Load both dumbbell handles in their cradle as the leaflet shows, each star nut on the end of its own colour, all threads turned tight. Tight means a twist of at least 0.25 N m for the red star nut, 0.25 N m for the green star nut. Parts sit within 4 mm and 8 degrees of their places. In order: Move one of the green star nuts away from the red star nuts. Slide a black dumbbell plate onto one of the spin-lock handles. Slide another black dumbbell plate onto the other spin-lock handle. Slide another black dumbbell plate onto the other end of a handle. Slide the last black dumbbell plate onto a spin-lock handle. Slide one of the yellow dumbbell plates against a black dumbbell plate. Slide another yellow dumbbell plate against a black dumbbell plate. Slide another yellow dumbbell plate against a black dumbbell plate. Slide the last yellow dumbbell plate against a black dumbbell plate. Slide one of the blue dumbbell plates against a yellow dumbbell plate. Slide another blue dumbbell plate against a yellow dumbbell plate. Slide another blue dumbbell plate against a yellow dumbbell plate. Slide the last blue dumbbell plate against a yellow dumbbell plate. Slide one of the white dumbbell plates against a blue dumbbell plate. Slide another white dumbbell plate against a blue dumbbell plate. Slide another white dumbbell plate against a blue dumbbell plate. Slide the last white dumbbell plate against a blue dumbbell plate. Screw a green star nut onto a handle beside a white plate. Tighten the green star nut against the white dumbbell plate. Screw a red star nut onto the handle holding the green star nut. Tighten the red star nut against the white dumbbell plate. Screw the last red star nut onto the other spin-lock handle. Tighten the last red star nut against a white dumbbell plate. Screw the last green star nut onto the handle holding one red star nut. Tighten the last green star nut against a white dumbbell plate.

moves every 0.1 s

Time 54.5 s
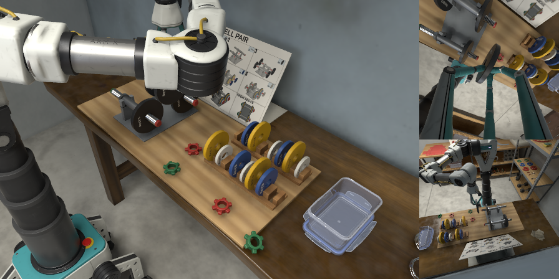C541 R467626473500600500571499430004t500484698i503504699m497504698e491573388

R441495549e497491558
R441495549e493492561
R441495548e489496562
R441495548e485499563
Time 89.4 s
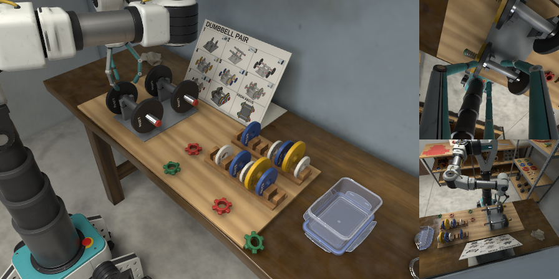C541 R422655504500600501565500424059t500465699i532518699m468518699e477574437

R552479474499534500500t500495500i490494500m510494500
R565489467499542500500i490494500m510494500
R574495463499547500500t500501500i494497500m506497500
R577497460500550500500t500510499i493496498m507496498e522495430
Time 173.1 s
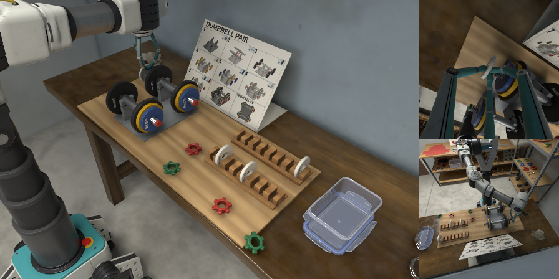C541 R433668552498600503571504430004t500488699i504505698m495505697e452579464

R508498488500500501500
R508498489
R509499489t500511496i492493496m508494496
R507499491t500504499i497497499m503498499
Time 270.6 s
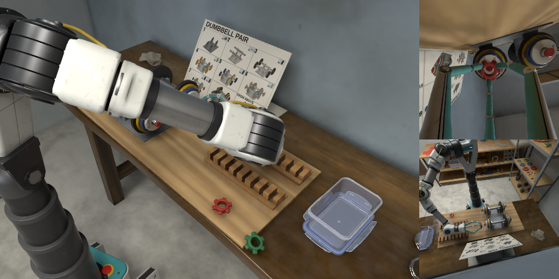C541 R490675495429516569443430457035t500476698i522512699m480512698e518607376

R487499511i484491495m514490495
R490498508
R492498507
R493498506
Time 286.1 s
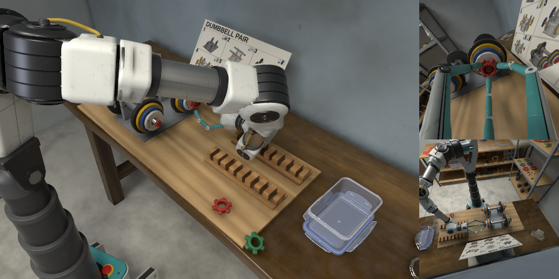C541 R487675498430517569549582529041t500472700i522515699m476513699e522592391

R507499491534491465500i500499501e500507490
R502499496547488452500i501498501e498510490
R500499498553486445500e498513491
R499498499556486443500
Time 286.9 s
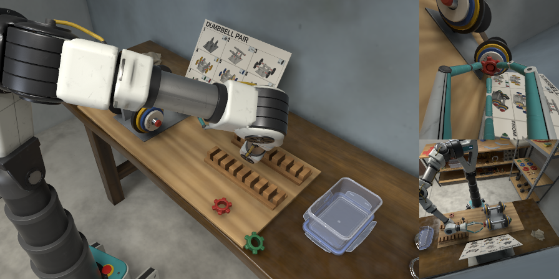C541 R488676496430518569551443565041t500473700i523513700m477513699e521598383

R498498500557485442500
R498498500557485442500
R499498499557486442500e495513492
R499499499557486442500
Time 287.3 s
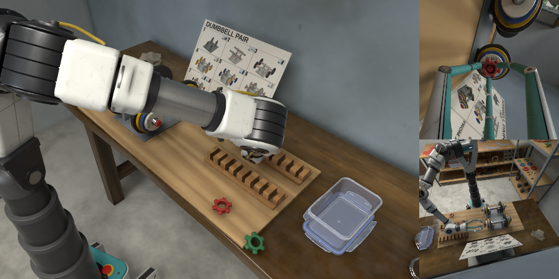C541 R488675496430517569492402517041t500473700i523513700m477513699e520602380

R499499499556486444500
R498499500546488453500
R497499501534491465500
R492498506521495479500
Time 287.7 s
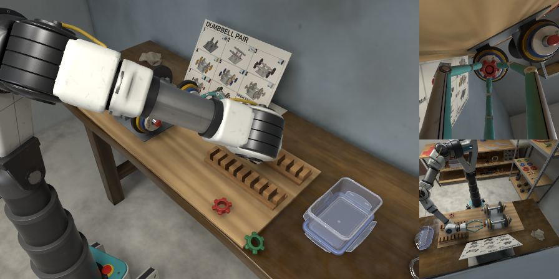C541 R488675497430517569448421467041t500473700i523513700m477513699e519606377

R487498512508498492500
R487499512487504513500
R491499508467509533500e502493512
R495499503453512548500
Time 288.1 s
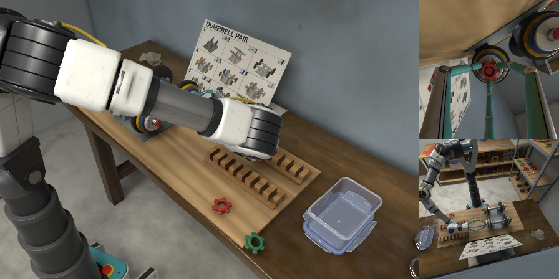C541 R485676500430517569460410482041t500473700i523513700m477514699e518606379

R497498501446514555500
R498499500444514557500
R498499500443514557500
R498499500443514558500e504486513
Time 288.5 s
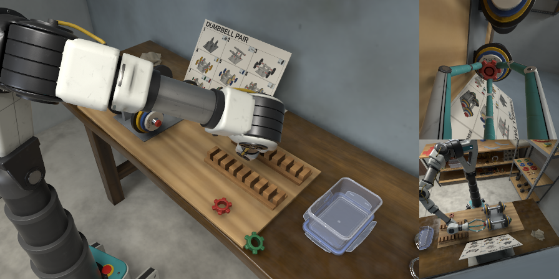C541 R485675500430517569519411541041t500473700i524513700m477515699e519602382

R498498500443514558500
R498498500443515558500m499498501
R498498500443514558500
R498499500443515558500m499498500e502487515
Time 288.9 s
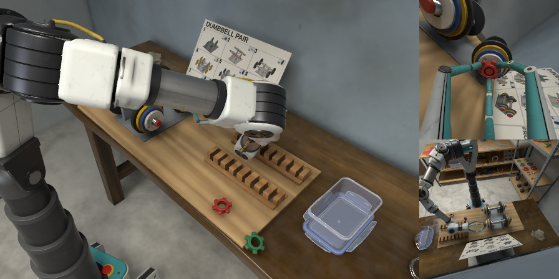C541 R484675500430517569566478572042t500473700i524513700m476514700e521598386

R498499500443514558500m500498499
R499499500442514558500i499501499
R499499499444514556500
R499499499454512546500m500498500
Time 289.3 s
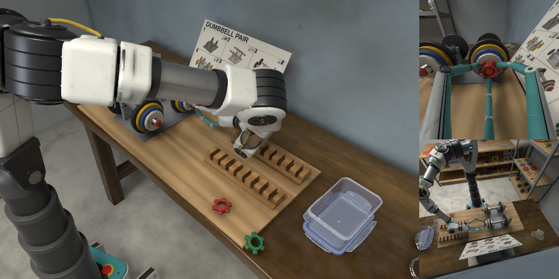C541 R484676500430517569563560549042t500473700i524513699m476513700e521593391

R500499498466509534500t500499500i499502500m499499500
R505498493480505521500
R511498487492502508500t500501500i498502500m500499500e501496498
R511498487513497487500t500501500e501500493
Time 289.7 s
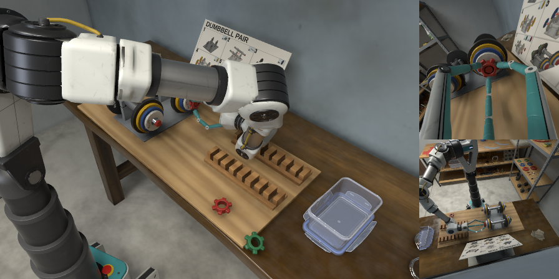C541 R486675498430517569550582530042t500473700i524515699m476513700e522592392

R507498491532492467500i497501500m501500500e500509486
R501499497547488452500i500499500m501501500e498517483
R500499499554486445500
R500499499556486443500i501499500
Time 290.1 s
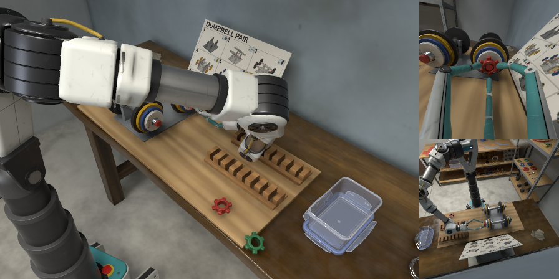C541 R488675497430517569571527565041t500473700i523514699m477513700e522594387

R499498499557486442500
R499499499557486442500
R499498499557486442500
R499499499557485442500e495514492
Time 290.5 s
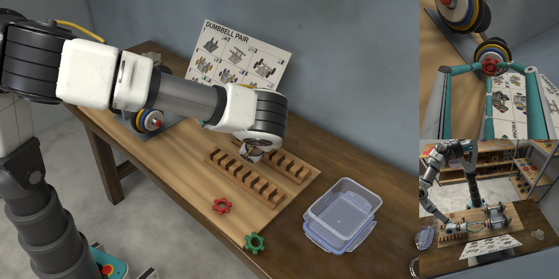C541 R488675497430517569551443565041t500473700i523514699m477513700e521599382

R499499500557485442500
R498499500557485442500
R498498500557486442500
R499498499558486442500e494513492
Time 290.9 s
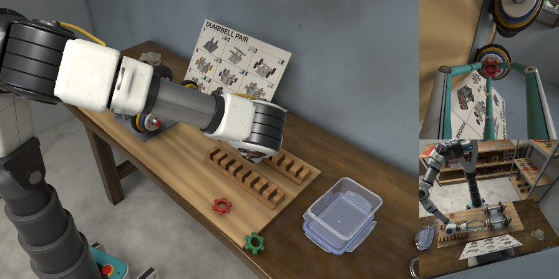C541 R488675497430517569492402517041t500473700i523514699m477513700e519604379

R499498499556486443500
R499499499546489453500
R498499500534492465500
R499499499520495479500
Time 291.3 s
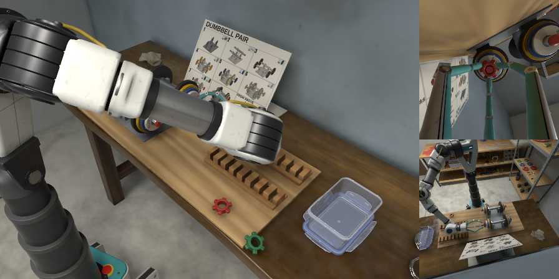C541 R488676497430517569448421468041t500473700i523514699m477513700e518607377

hold
R499499499504499496500
hold
hold
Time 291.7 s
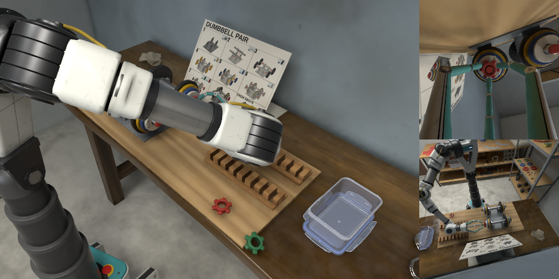C541 R488676497430517569444426462041t500473700i523514699m477513700e518608376

hold
R492498507
R486498513497501503500
R485498513483504517500
R490498508466508534500
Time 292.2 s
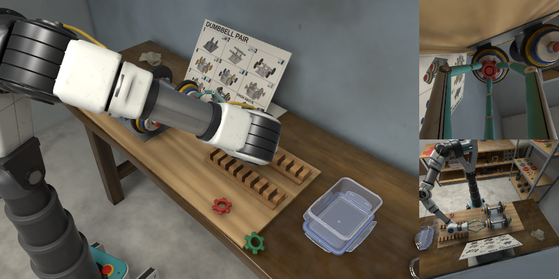C541 R485675500430517569447422466041t500473700i523514699m477514700e517608378

R495499503453512548500e504489512
R497499501446514554500
R497499501444514557500
R498499500443514558500
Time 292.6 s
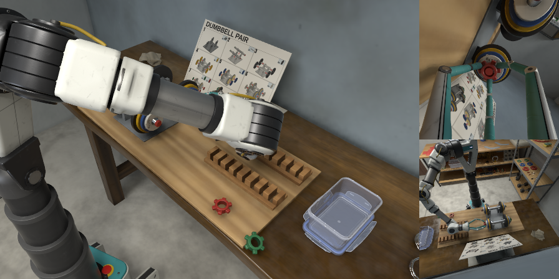C541 R484675501430517569496402520041t500473700i524513699m477515700e519604381

R498499500443514558500m499498500
R498499500443514558500e504486513
R498498500443515558500
R498498500443515558500
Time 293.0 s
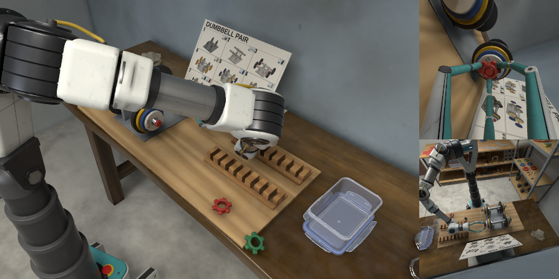C541 R484675501430517569553447566042t500473700i524513699m477514700e520600385

R499498499443515558500m499498500
R499499499443514558500e501486516
R499499500443514558500m500498499
R499499500445514556500
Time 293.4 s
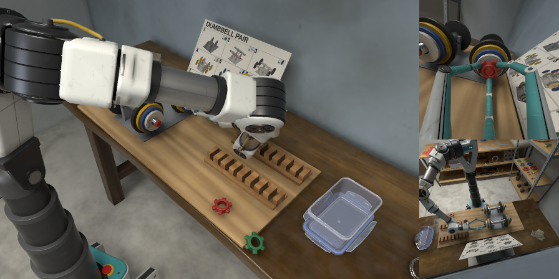C541 R484675501430517569571532563042t500473700i524513699m476514700e521596389

R499499500454511546500i498501501
R499499498465509534500t500499500i500502501m499499500
R505498492479505521500
R511498487492502508500t500501500i498501500m500499501
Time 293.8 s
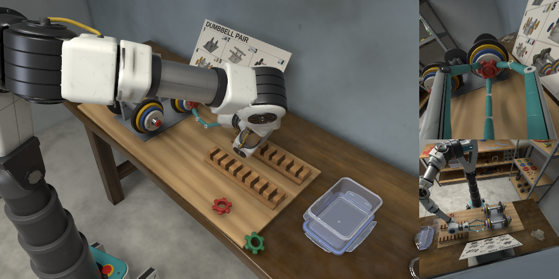C541 R484676501430518569551580531043t500472700i525513700m476513699e521593391

R511498487513497487500t500501500i497501499
R507499491533492466500m501501500e501507490
R502499496547488452500i500499500
R500499499554486445500i501499500
